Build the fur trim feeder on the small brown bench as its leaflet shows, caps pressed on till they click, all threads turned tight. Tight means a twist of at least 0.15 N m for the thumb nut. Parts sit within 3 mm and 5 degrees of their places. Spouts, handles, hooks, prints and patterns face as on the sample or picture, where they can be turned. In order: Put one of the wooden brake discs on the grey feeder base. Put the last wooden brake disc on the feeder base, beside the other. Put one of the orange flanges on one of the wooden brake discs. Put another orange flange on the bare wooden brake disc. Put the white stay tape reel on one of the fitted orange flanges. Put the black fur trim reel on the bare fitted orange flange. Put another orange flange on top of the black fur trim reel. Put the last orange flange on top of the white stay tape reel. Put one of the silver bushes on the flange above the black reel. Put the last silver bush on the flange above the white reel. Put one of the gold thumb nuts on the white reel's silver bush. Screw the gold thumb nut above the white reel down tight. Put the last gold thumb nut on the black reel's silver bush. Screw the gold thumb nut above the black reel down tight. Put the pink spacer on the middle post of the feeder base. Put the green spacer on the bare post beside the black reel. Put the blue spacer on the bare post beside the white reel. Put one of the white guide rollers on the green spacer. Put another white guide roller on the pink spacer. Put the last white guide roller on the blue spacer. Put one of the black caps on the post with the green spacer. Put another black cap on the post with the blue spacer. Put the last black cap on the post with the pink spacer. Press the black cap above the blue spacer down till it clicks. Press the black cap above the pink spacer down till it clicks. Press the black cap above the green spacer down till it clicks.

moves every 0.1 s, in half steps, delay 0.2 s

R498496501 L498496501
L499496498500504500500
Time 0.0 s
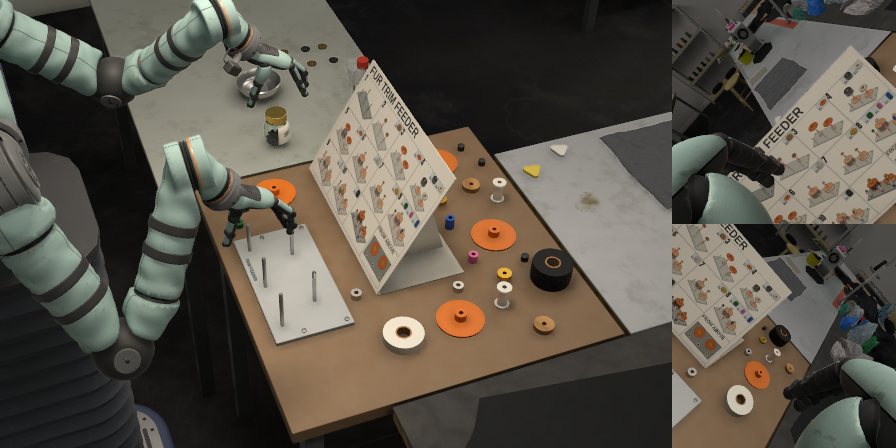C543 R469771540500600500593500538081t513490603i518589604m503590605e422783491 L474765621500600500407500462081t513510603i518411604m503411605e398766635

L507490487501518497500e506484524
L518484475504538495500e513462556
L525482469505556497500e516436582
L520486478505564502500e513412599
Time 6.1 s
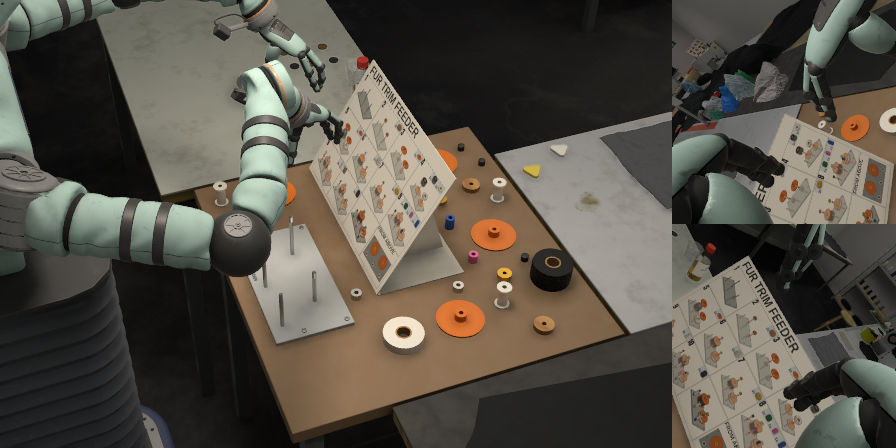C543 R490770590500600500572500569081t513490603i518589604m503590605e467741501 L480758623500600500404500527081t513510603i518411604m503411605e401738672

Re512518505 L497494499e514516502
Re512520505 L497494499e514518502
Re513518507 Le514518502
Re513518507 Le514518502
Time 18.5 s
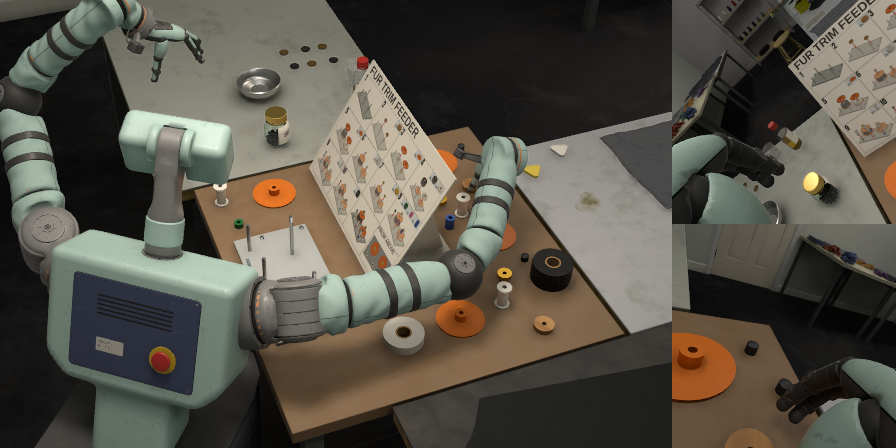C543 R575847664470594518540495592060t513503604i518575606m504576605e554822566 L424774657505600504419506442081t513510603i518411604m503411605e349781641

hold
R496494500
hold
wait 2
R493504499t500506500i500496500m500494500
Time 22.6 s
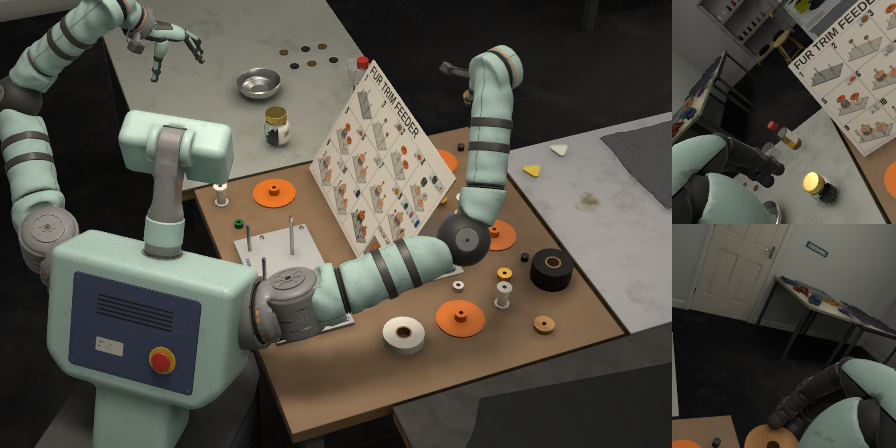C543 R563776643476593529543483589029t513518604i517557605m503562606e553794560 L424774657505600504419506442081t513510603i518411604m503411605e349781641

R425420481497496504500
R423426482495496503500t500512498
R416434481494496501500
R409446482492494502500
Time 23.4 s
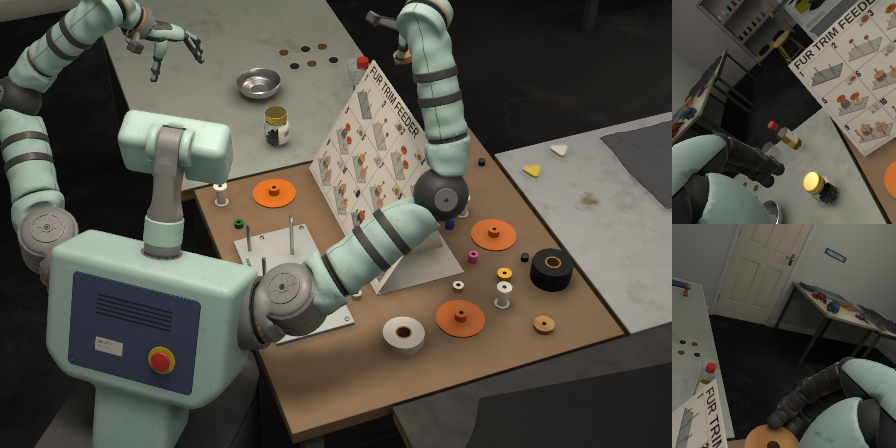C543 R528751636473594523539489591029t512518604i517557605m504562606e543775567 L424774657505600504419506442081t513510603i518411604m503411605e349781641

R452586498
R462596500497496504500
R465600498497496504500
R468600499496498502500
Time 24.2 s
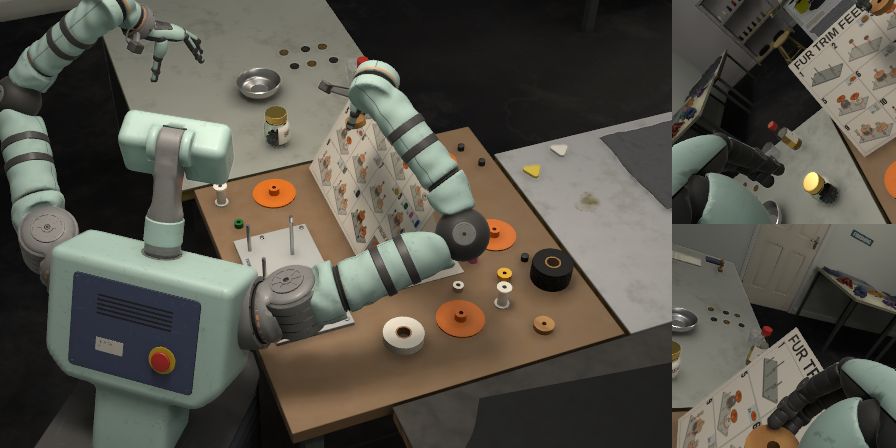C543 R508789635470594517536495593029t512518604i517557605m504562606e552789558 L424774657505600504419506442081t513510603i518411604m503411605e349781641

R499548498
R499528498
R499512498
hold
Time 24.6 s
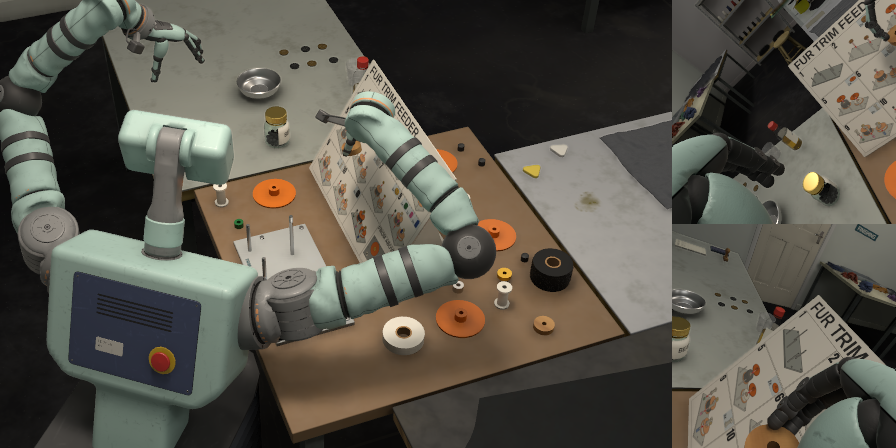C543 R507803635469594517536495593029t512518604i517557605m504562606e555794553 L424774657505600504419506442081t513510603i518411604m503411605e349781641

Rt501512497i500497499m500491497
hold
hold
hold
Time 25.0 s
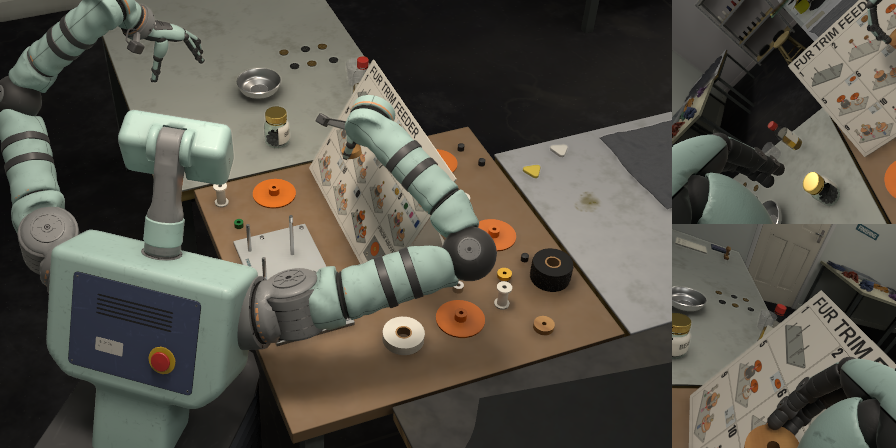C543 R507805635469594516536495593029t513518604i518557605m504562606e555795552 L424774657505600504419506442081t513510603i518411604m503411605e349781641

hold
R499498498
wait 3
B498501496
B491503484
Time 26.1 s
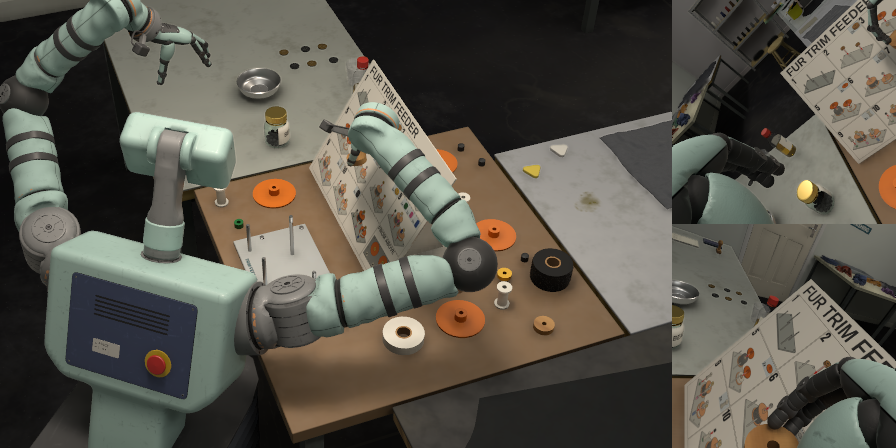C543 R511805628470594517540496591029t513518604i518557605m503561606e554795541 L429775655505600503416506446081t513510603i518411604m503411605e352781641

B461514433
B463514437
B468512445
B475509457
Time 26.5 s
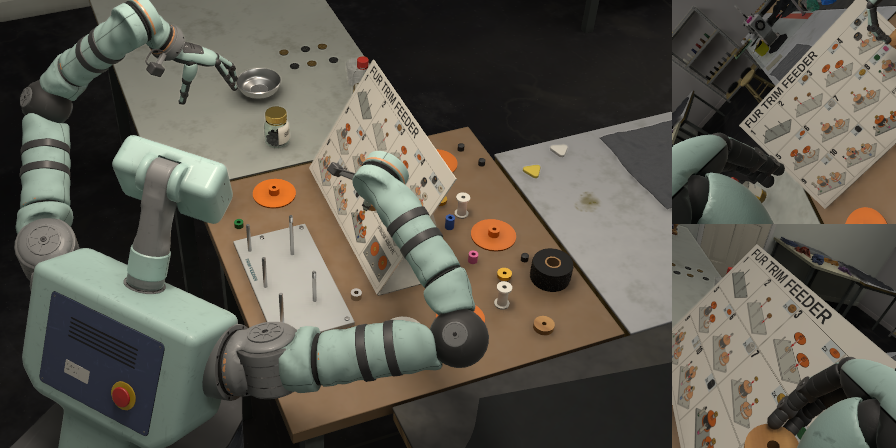C543 R518804593474594523557495582029t513518604i518557605m503561606e545795501 L442774634506600503407506463081t513510603i518411604m503411605e365781637

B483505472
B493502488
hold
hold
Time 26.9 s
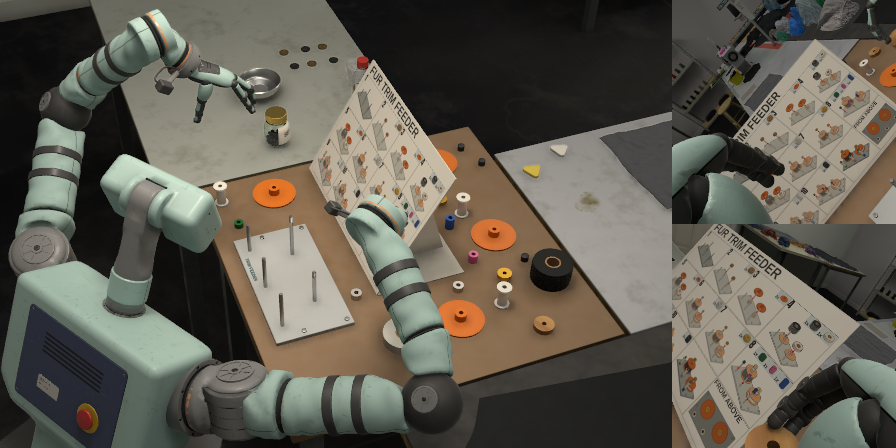C543 R519804569478594527567495574029t513518604i518557605m503561606e534795475 L450774620506600502403506475081t513510603i518411604m503411605e374781633

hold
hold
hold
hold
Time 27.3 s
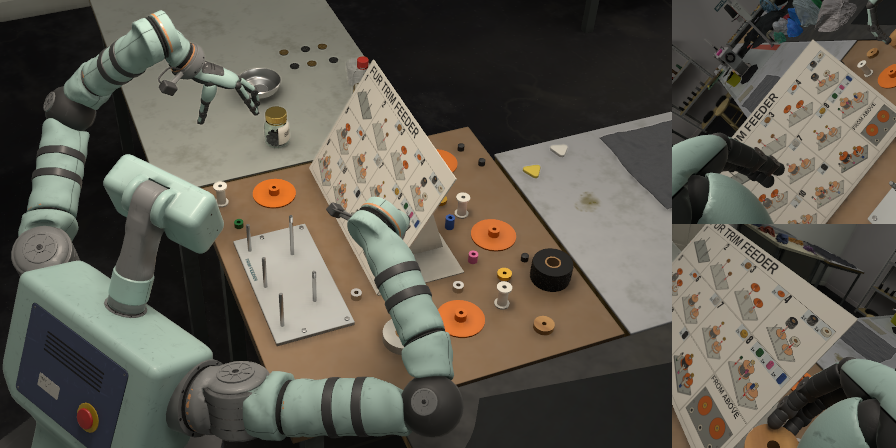C543 R520805569477594526568496574029t513518604i518557605m503561606e534795474 L451774621506600501403506476081t513510603i518411604m503411605e374781633

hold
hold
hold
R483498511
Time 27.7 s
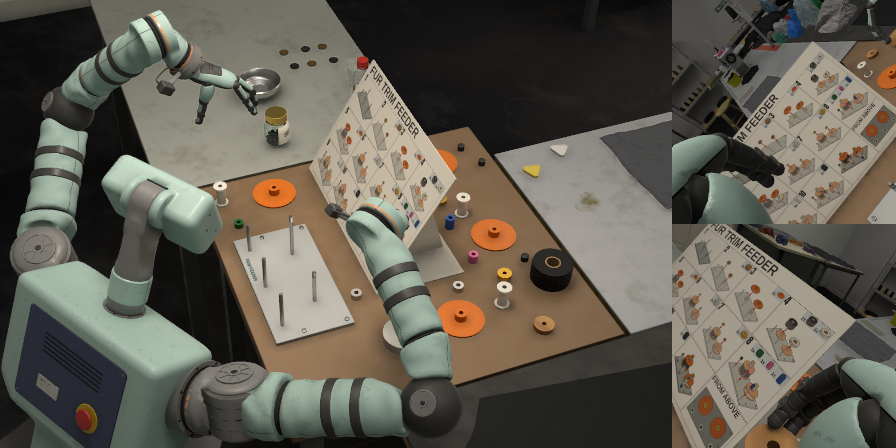C543 R520805569478594527567495574029t513518604i518557605m503561606e533795474 L451774621506600502403506476081t513510603i518411604m503411605e374781633

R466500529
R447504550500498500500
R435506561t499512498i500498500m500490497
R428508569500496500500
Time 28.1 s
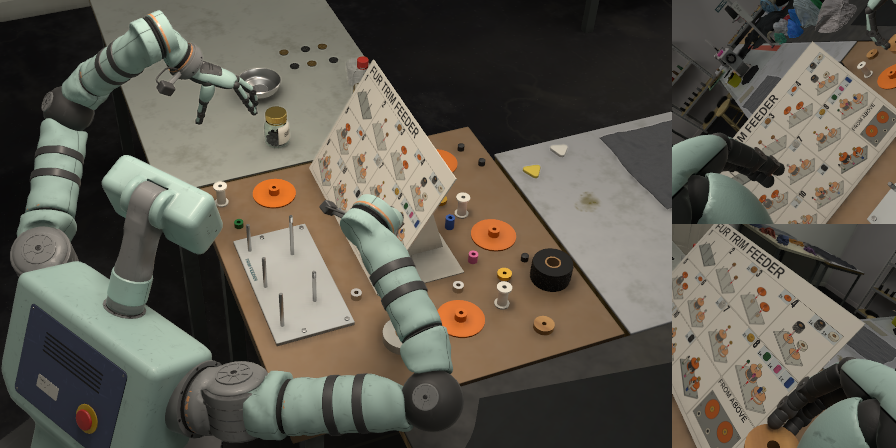C543 R516805572478594527568495574029t513518604i518557605m503561606e534795479 L451774620506600502403506476081t513510603i518411604m503411605e374781633

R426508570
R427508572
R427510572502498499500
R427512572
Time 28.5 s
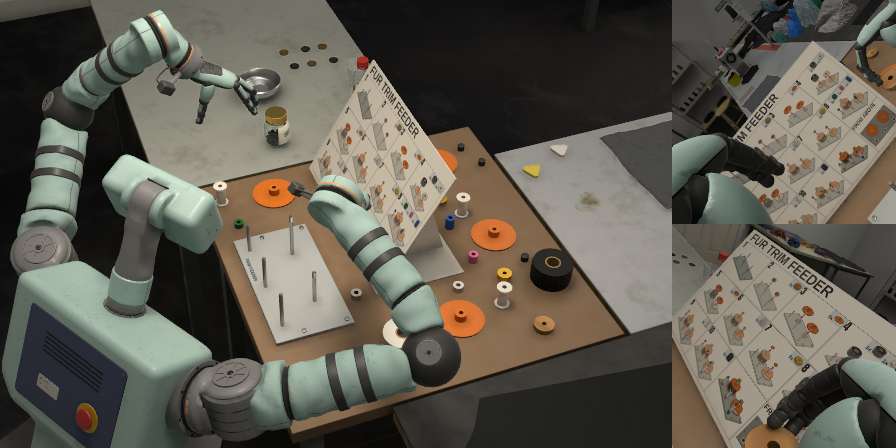C543 R502808587477594525566496575029t513518604i518557605m503561606e535795500 L451774621506600502403506476081t513510603i518411604m503411605e374781633

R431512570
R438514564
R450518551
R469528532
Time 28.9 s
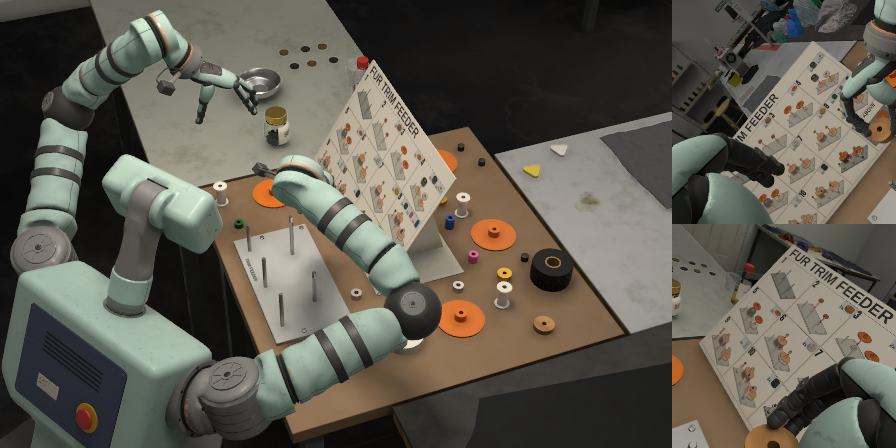C543 R486811603477594525565496576029t513518604i518557605m503561606e528793521 L450774621506600502403506476081t513510603i518411604m503411605e374781633

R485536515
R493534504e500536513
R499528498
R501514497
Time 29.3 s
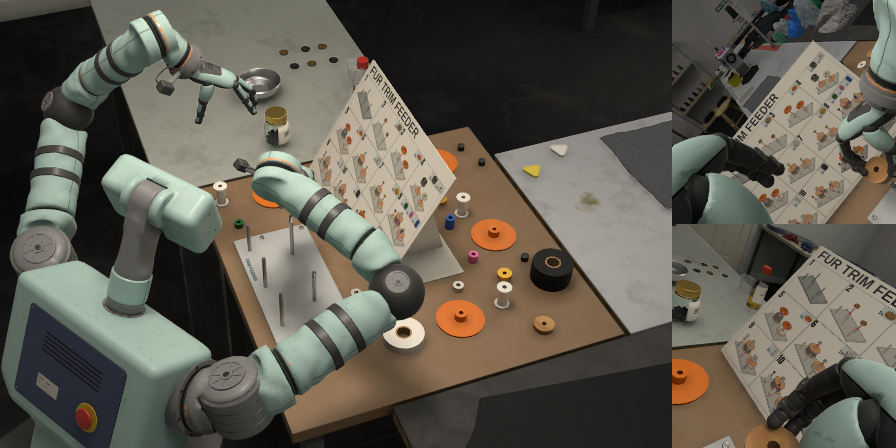C543 R478817611477594525565495576029t513518604i518557605m503561606e524796530 L450774621506600501403506476081t513510603i518411604m503411605e374781633

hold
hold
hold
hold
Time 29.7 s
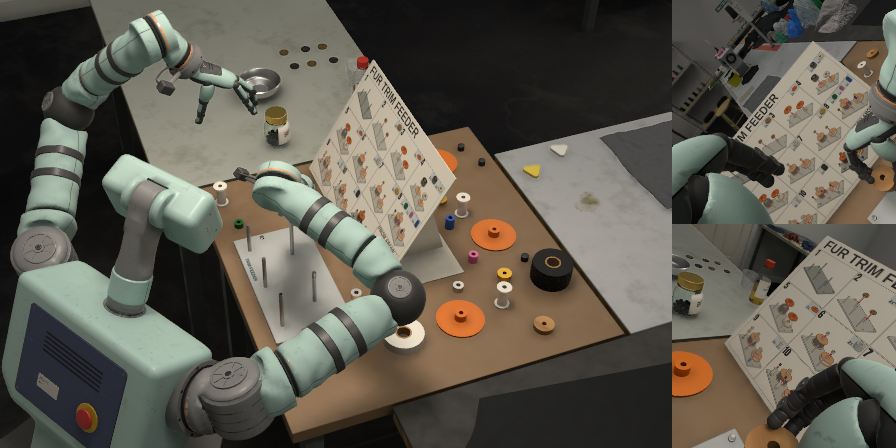C543 R478821612477594526565495576029t513518604i518557605m503561606e524799531 L450774621506600501403506476081t513510603i518411604m503411605e374781633

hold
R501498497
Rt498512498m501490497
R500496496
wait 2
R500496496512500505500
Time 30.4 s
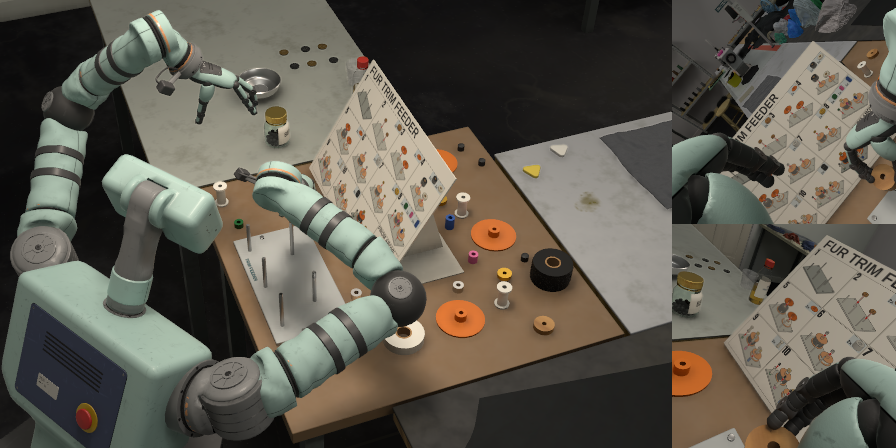C543 R478821611477594526565495576029t512518605i518556605m503561606e525799531 L450774621506600501403506476081t513510603i518411604m503411605e374781633

R501498493524500512500
R501500493528500515500
R501498493525500514500
R499496494515500508500
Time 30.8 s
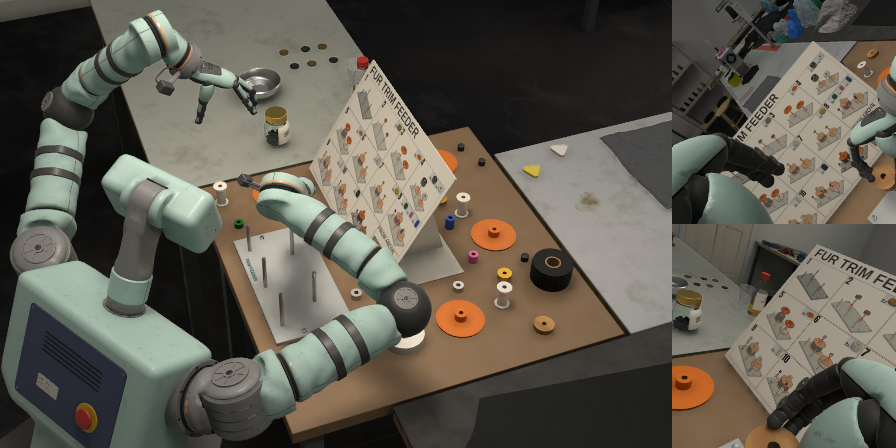C543 R478821611472589536565490575029t512518605i518556605m503562606e527803528 L450774621506600501403506476081t513510603i518411604m503411605e374781633

hold
hold
R499498498
Rt501512497
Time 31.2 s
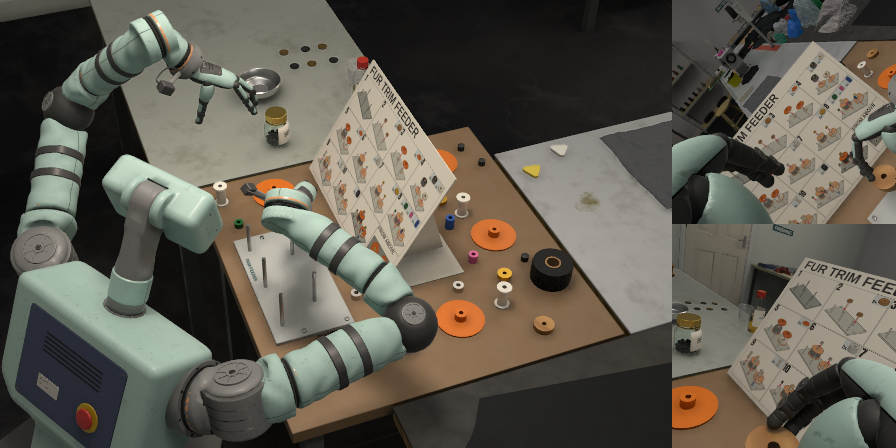C543 R478821611468584544566486574029t512518605i518556605m503562606e529808525 L450774621506600502403506476081t513510603i518411604m503411605e374781633

R499502498
R497506499
R497508499
R499508498
R499506498501500502500
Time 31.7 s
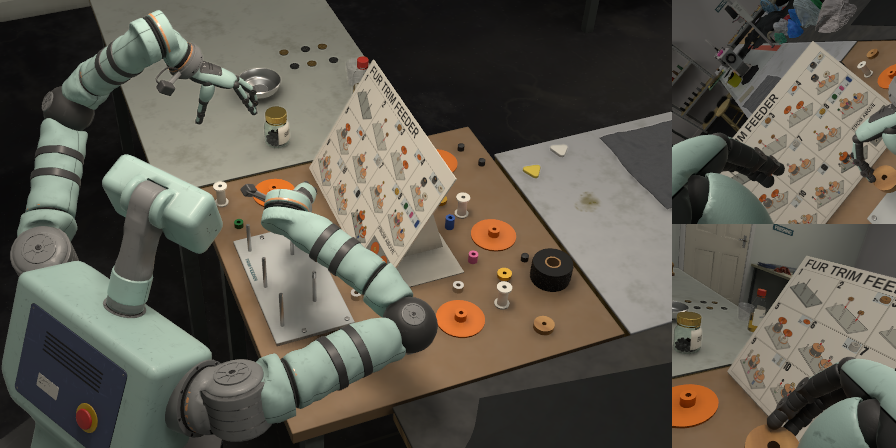C543 R478822611468584544566486574029t513518604i518556605m503561606e529809525 L450774621506600501403506476081t513510603i518411604m503411605e374781633

R499504498
R499504498
R498504496
R498502496
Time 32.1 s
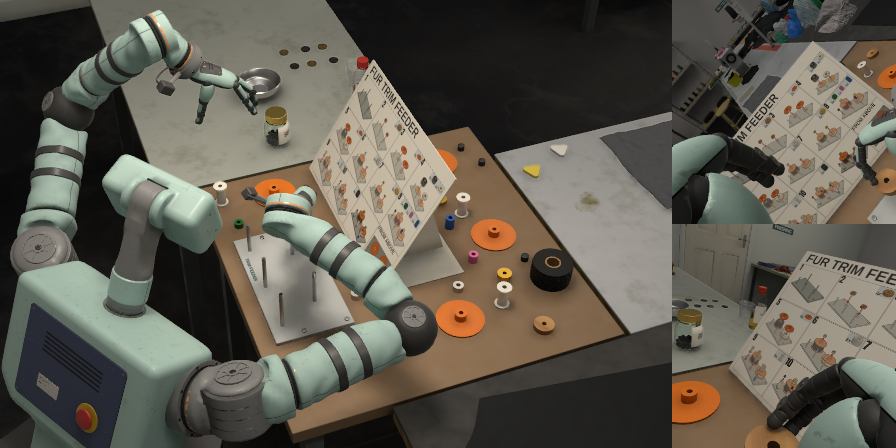C543 R478824611467583545566487574029t513518604i518556605m503561606e529810524 L450774621506600501403506476081t513510603i518411604m503411605e374781633

hold
hold
hold
R499504498
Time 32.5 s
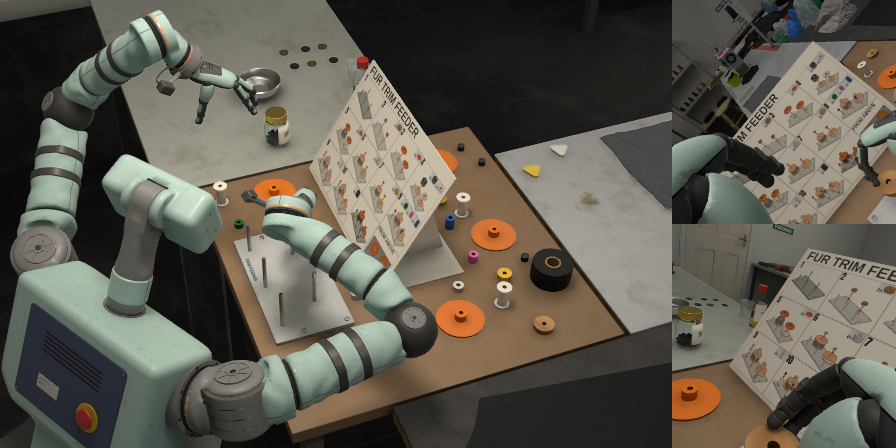C543 R478825611467583545566487574029t513518604i518556605m503561606e530811524 L450774621506600502403506476081t513510603i518411604m503411605e374781633

R499512498
R499522498
R499530498
R499540498
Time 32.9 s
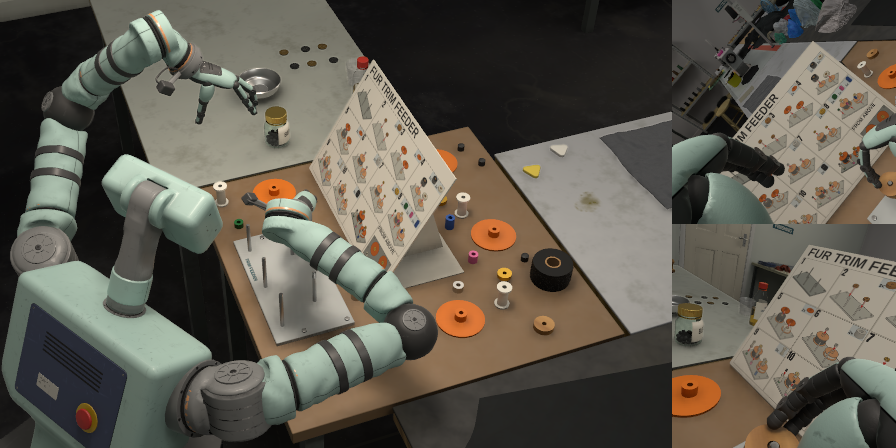C543 R478828611467583545566487574029t513518604i518556605m503561606e530812524 L450774621506600501403506476081t513510603i518411604m503411605e374781633

R499548498
R499552498
R499550498
R499544498
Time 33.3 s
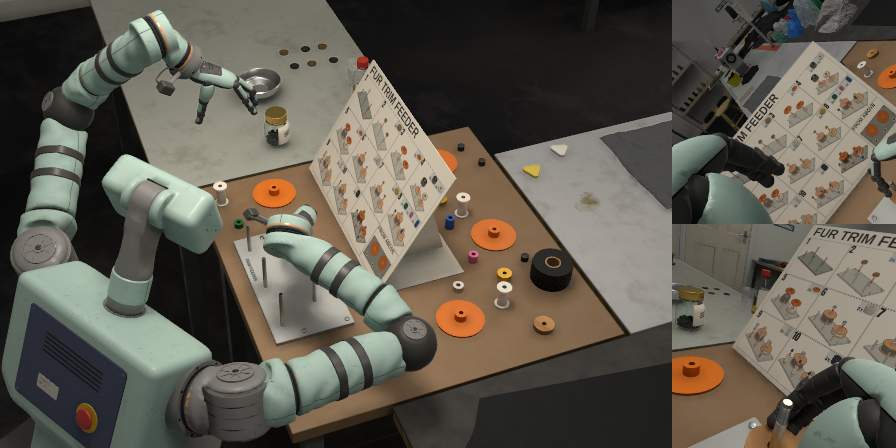C543 R478838611467583544566487574029t513518604i518556605m503561606e530819524 L450774621506600502403506476081t513510603i518411604m503411605e374781633

R499536498
R499524498
R499516498
hold
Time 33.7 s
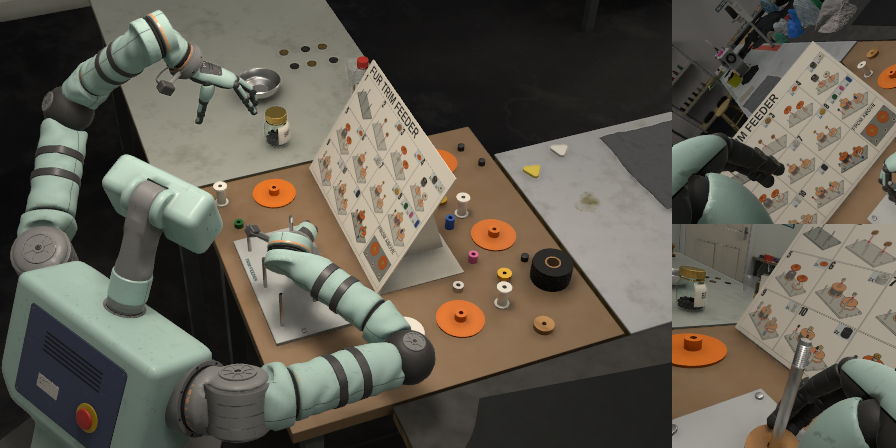C543 R478847611467583544566487574029t513518604i518556605m503561606e529826522 L450774621506600502403506476081t513510603i518411604m503411605e374781633

R499500498
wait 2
Rt500509499m501493498
R499496498500498500500t500503500i500499500m500497500
Rt500499500i500501500m500501500
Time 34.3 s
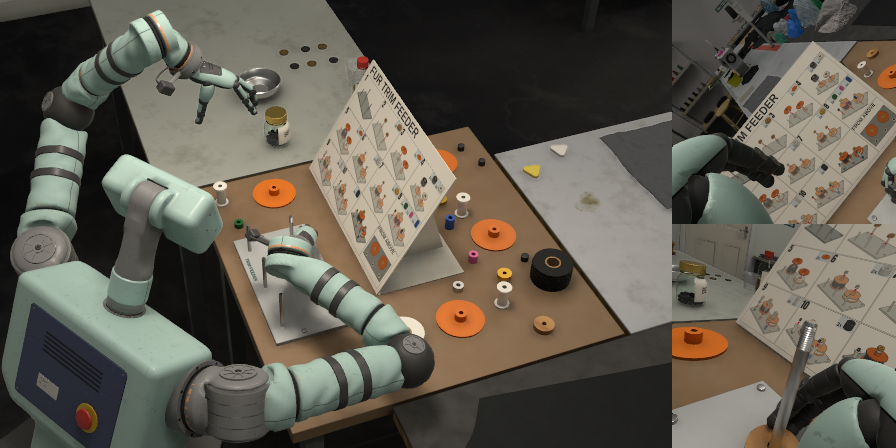C543 R478849611467583545566487574029t513518604i518556605m503561606e529828522 L450774621506600502403506476081t513510603i518411604m503411605e374781633

R499496498500502500500t500499500i500502500m500501500
Rt500499500i500503500m500502500
R499494498500498500500t500498500i500503500m500502500
R499478498t500495500i500507500m500505500
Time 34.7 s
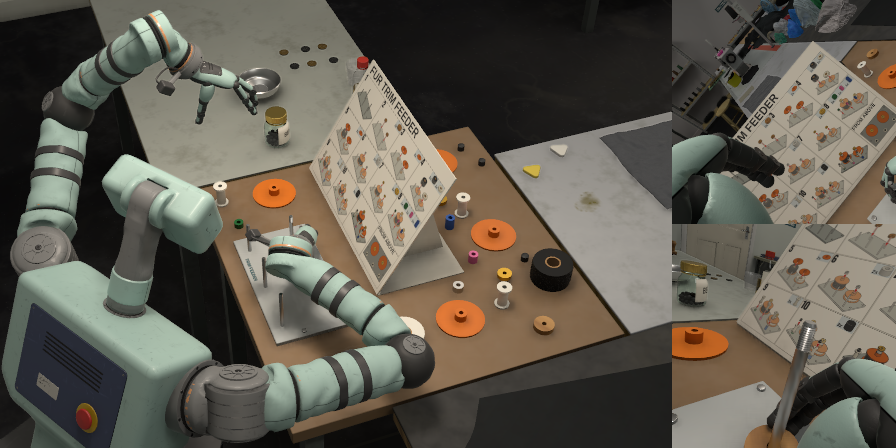C543 R478849611467583544566487574032t513516605i518557605m503563606e529828522 L450774621506600502403506476081t513510603i518411604m503411605e374781633

R499456498t500490500i500513500m500510499
R498430496t500489500i500515500m500511499
R498408496e501438511
R501398497498500496500e500428509
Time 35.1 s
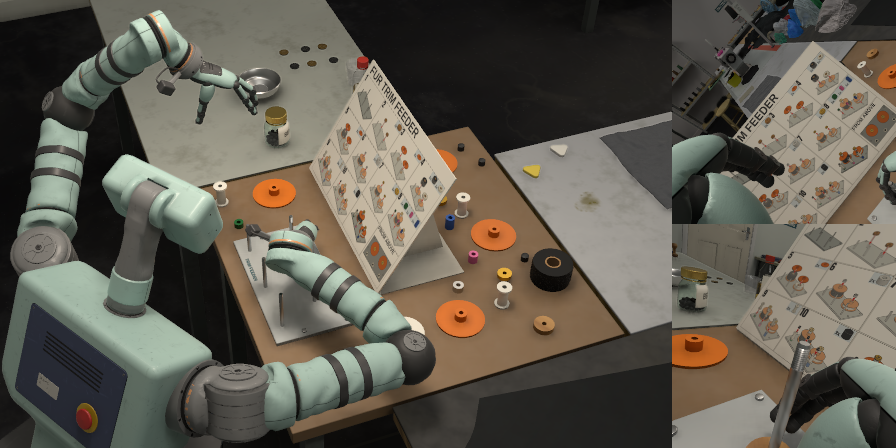C543 R478845611466583544565487574043t512511605i518565605m503568606e530825522 L451774621506600501403506476081t513510603i518411604m503411605e374781633

R507400492495498496500
R527410479495496496500
R551424464495496494500
R568438453493494495500
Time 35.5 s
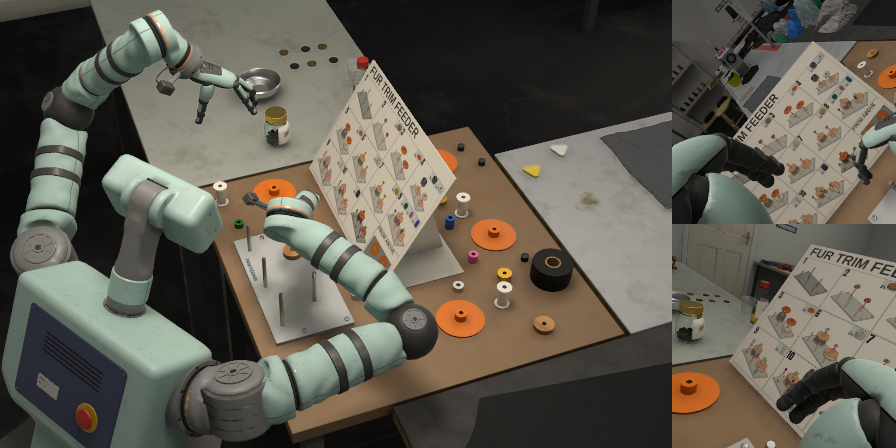C543 R479824610468585542565487575060t512503605i518575605m503576605e530810524 L450774621506600501403506476081t513510603i518411604m503411605e374781633

R576448447493494495500
R580460445492492493500
R581468444491490491500
R584474445491490491500
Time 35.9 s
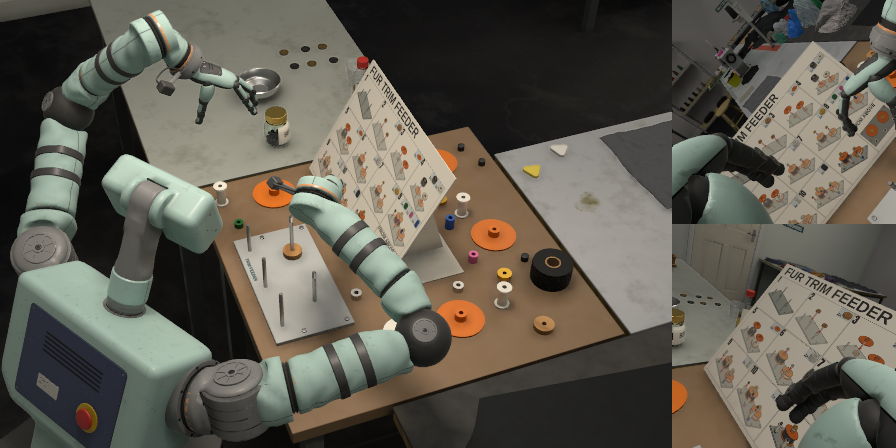C543 R493811601470588537561488578060t512503605i518575605m503576605e534802510 L451774621506600501403506476081t513510603i518411604m503411605e374781633

R587482446491490491500
R588490448490490489500
R589496449489490488500
R590504451487492489500
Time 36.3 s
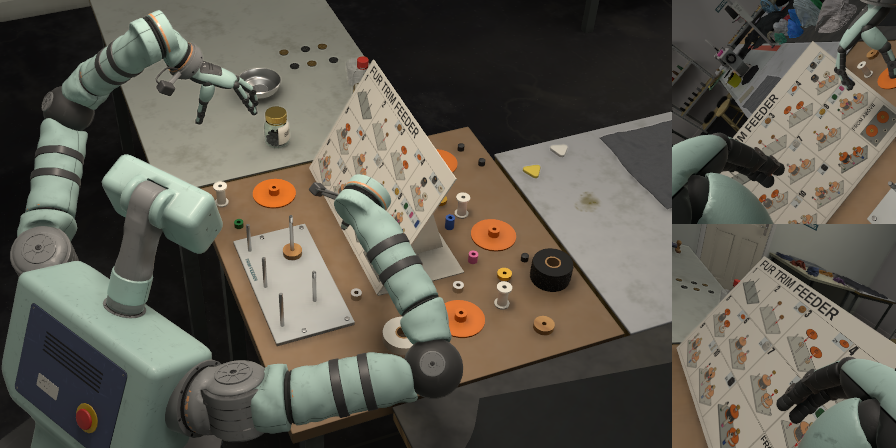C543 R512806589473592529554490583060t512503605i518575605m503576605e536800494 L451774621506600501403506476081t513510603i518411604m503411605e374781633

R589512454487496489500
R590522460489498488500
R591528466489500488500
R591532471489504488500
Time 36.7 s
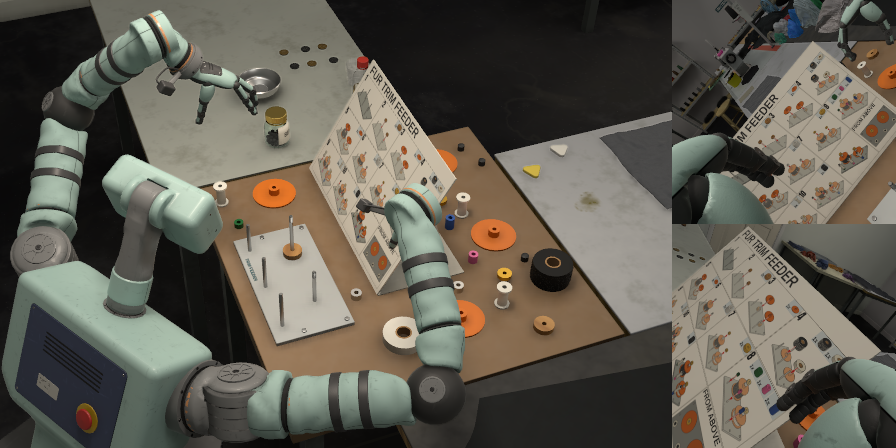C543 R532807578479596519549493587060t512503605i518575605m503576605e536801483 L451774621506600502403506476081t513510603i518411604m503411605e374781633

R588538474489506488500
R588542479489506488500
R588544483492506489500
R587548486493506490500
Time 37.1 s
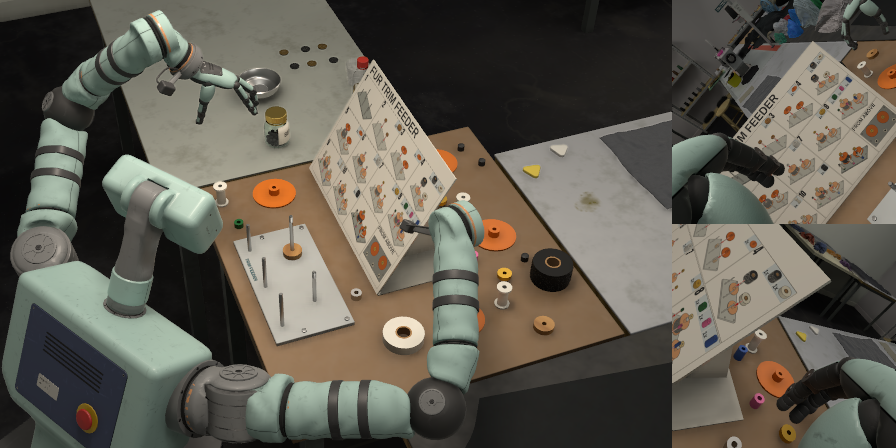C543 R553815571487598512550496587060t512503605i518575605m503576605e536803479 L451774621506600502403506476081t513510603i518411604m503411605e374781633

R587550489493504490500
R585550490493502490500
R584552492494502492500
R579552492495502494500
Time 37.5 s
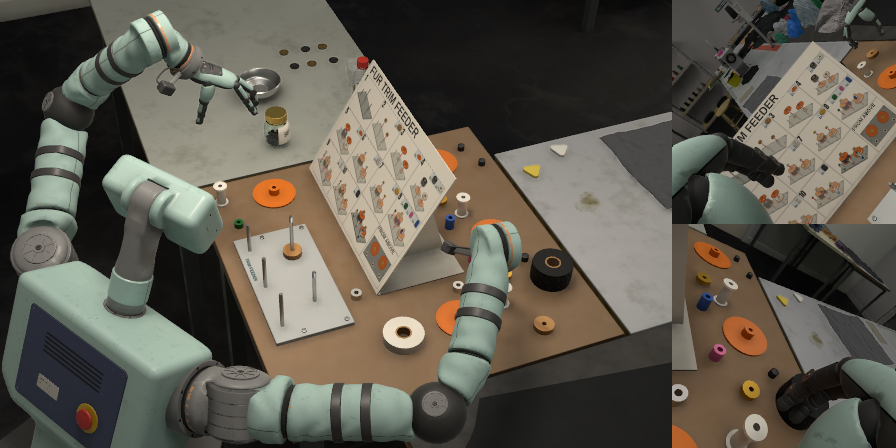C543 R573826568494600506552498585060t512503605i518575605m503576605e537808481 L451774621506600502403506476081t513510603i518411604m503411605e374781633

R571550493495502494500
R552544496
R533538499497500495500
R513530500
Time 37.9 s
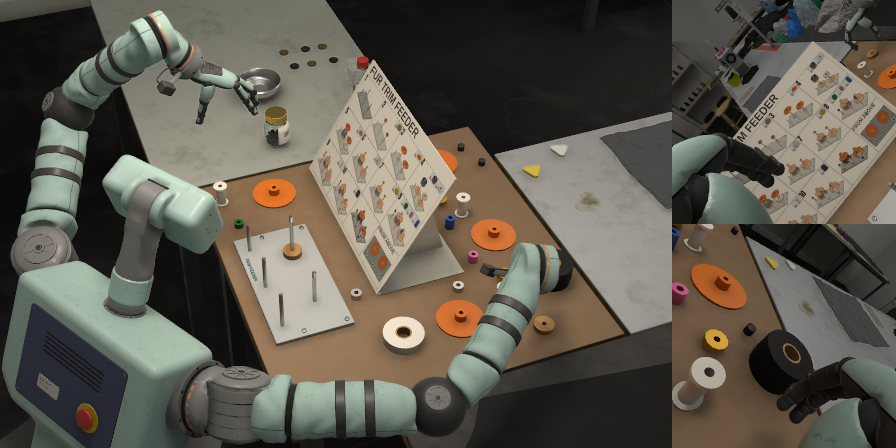C543 R592838565498600501553500585060t512503605i518575605m503576605e538814489 L451774621506600502403506476081t513510603i518411604m503411605e374781633

R502524499
R496512500
hold
hold
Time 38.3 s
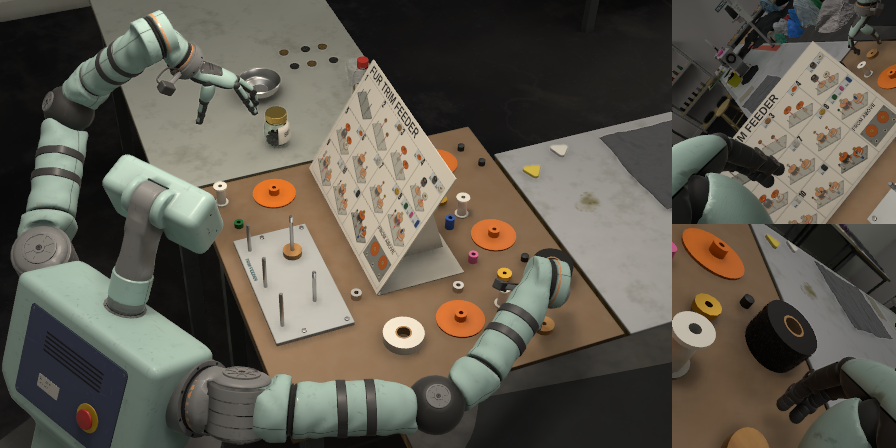C543 R597847565500600500553500585060t512503605i518575605m503576605e538817491 L451774621506600502403506476081t513510603i518411604m503411605e374781633

hold
R497496499
R497500499t500505500i500494500m500494500
R497508499t500510500i500489500m500489500
R496516500t500511500i500488500m500488500
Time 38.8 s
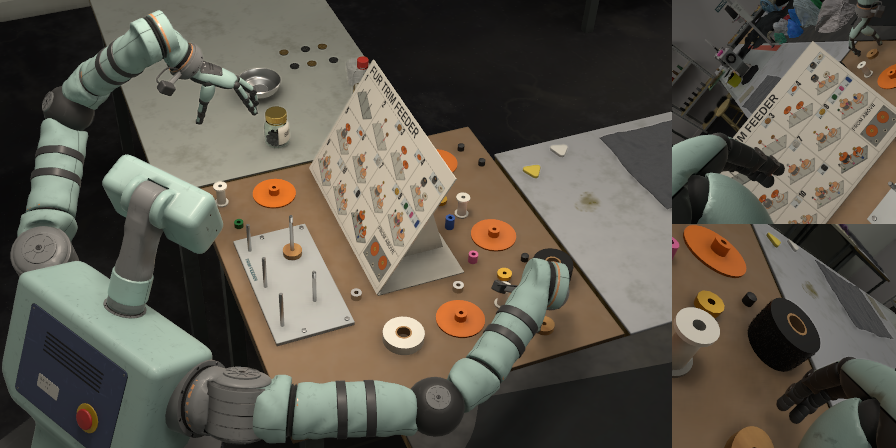C543 R597847565500600500553500585060t512503605i518575605m503576605e538817491 L451774621506600502403506476081t513510603i518411604m503411605e374781633

R496520500t500511500i500488500m500488500
R497516499t500510500i500495500m500495500
R496510497t500503500i500495500m500495500
Rt500501500i500498500m501500500
